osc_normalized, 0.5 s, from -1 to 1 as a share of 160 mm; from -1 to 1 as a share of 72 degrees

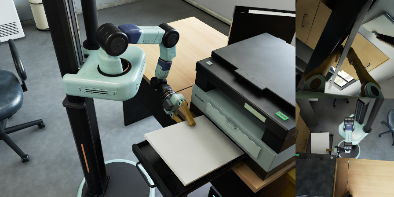R 339 -42 65, 63 -74 -23, 41 6 91, 10. Camera 314 -745 783, -14 75 -65, 98 18 0

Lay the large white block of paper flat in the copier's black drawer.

[0.054, 0.062, -0.002, -0.003, 0.009, -0.059, 1.00]
